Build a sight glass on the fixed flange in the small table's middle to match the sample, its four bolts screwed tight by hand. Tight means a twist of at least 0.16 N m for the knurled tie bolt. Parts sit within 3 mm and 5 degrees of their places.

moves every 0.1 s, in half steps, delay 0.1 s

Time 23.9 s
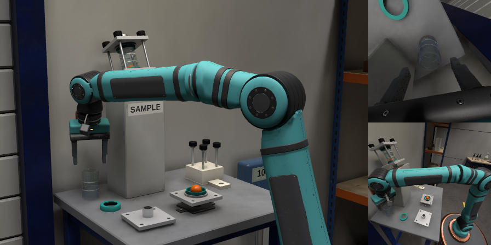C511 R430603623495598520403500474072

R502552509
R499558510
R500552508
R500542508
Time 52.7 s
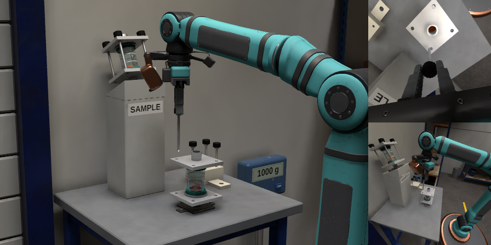C511 R495563608500600501512501401024

hold
hold
hold
R500504498498500500500
R500510498
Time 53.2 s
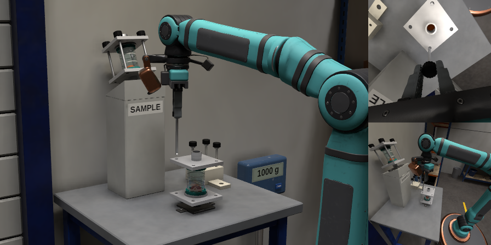C511 R494565608500600500512500401024

R500516498
R500520498
R500526498
R502534498
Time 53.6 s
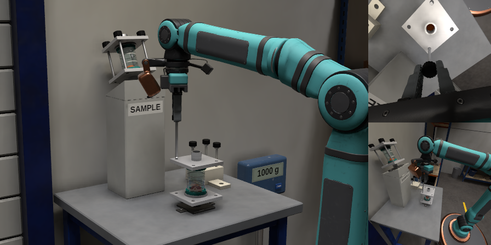C511 R494568608500600499512499401024

R502552498
R502570498
R502582498
R502586498
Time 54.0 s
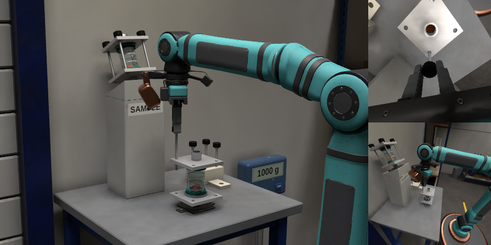C511 R494577608500600499512499401024

R502576498
R502562496
R502542496
R502528498
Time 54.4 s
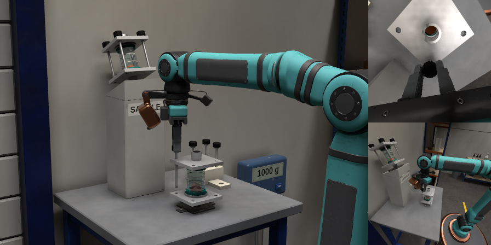C511 R494590608500600499512499401024

R502514498
hold
R502500498
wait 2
R502500498500542500500
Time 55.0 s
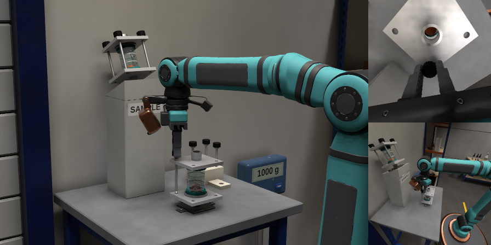C511 R494593608500600499512499401024

R502500498500586500500
R502500498500620500500
R502500498500630500500
R502500500500634500500
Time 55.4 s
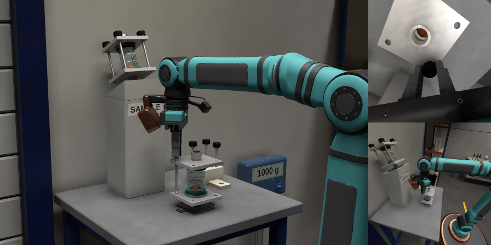C511 R494593608500600499475499403024

R502500499500636500500
R502500499500636500500
R501500499500636500500
R503500499500634500500
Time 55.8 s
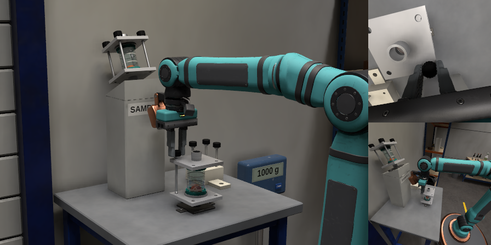C511 R494593608500600499415499448024

R503500499500636500500
R502500500500636500500
R502500500500636500500
R502500500500634500500
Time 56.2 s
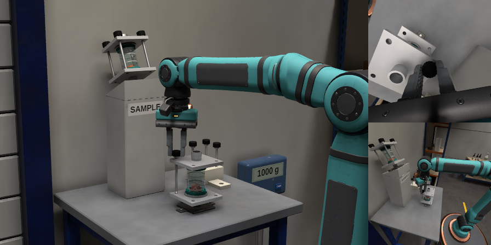C511 R494593608500600500403500523024

R502500499500634500500
R503500500500636500500
R503500500500636500500
R503500499500636500500
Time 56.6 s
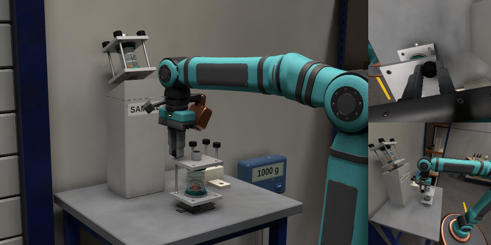C511 R494593608500600500447500585024

R503498499500636500500
R502498498500636500500
R502498498500628500500
R504498499500592502500
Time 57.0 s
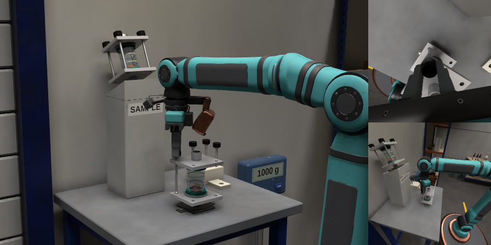C511 R494593608500600500522500598024

R504498498500542500511
R503498498500474500500
R502498499500418500500
R502498499500382500500
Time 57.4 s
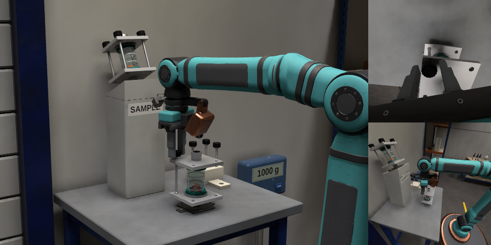C511 R494593608500600500553500585035

R502498499500366500500
R501498498500362500500
R502498498500362500500
R500498498500362500500
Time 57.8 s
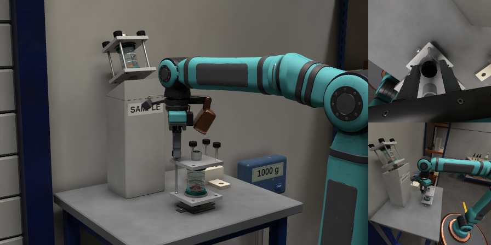C511 R494593608500600500484500599035

R501498498502362501500
R501498498502362501500
R503496497501362501500
R503496498500362500500
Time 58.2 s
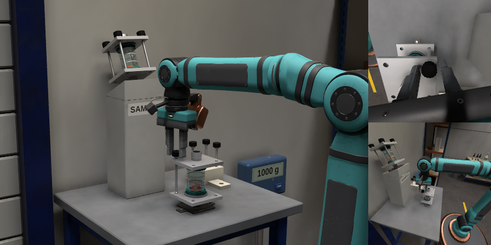C511 R494593608500600500418500557035

R502496499500362500500
R502498500502362500500
R502498498502362500500
R502498498500362500500
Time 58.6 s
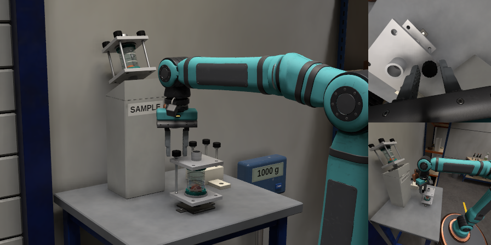C511 R494593608500600500402500481035

R501498498500362500500
R501498498500362500500
R501498499500362500500
R503496498500362500500
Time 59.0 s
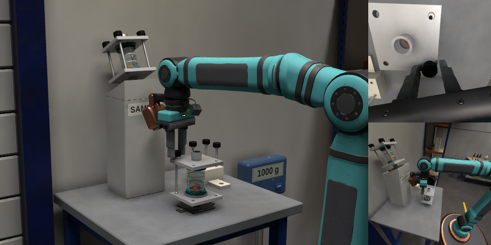C511 R494593608500600500445500416035

R502498499500362500500
R502498498500362500500
R502498498500362500500
R502496498500362500500
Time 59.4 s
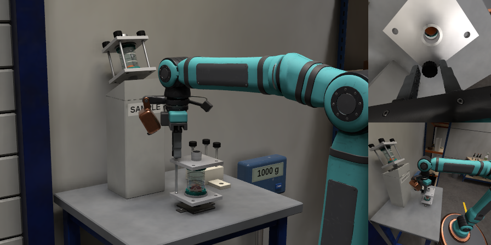C511 R494593608500600500522500402035

R501496498500362500500
R501498498500362500500
R501498499501362499500
R502498499502362499500
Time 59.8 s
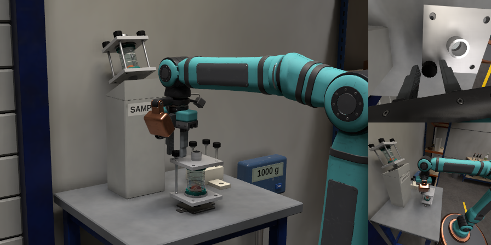C511 R494593608500600500585500448035

R502498499499362498500
R502498498500362498465
R502498498500418500500
R502498499500504500500
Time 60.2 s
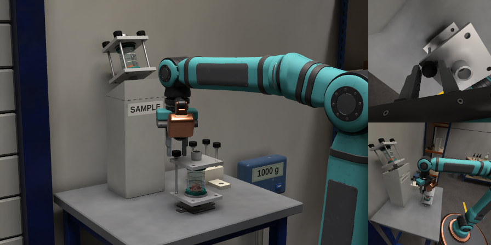C511 R494593608500600500597500525025

R503498499500580500500
R503498499500620500500
R502498498500634500500
R502498498500638500500
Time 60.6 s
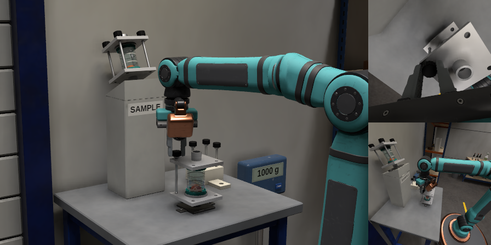C511 R494593608500600500600500504025

R502498498500638500500
R501498497501638502500
R502498499501638502500
R501498499501638501500
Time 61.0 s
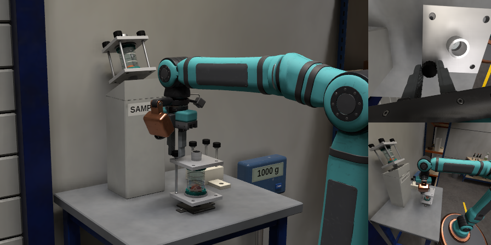C511 R494593608500600500572500431025

R501498498499638502500
R501498498499638502500
R502498498500638502500
R502498498500638502500
